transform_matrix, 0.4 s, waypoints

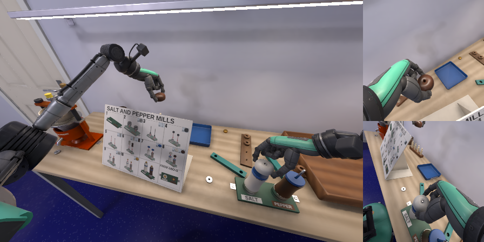R 391 -181 161, -22 26 -94, 77 64 -1, 29, tips 15 16 124, 15 76 125, 7 45 63, -10 43 56, -22 42 50. L 582 227 272, -6 -34 -94, -99 17 0, 29, tips 15 -15 124, 15 -74 125, 6 -45 63, -10 -43 56, -22 -42 51. Base. Camera 123 20 506, 77 19 -61, 22 -98 -2
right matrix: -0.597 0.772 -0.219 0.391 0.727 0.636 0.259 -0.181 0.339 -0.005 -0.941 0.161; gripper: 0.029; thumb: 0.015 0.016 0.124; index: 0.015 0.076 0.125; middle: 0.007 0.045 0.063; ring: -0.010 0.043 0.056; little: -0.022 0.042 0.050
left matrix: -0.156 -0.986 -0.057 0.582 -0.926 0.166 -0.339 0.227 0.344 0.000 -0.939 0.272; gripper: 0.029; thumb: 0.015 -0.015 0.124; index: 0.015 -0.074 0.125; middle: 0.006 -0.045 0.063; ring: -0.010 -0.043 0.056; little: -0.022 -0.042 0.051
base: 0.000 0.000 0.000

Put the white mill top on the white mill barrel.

right matrix: -0.597 0.772 -0.220 0.390 0.727 0.636 0.258 -0.180 0.339 -0.006 -0.941 0.150; gripper: 0.014; thumb: 0.017 0.032 0.122; index: 0.017 0.059 0.122; little: -0.021 0.042 0.050
left gripper: 0.014; thumb: 0.016 -0.032 0.122; index: 0.017 -0.058 0.122; ring: -0.011 -0.043 0.056
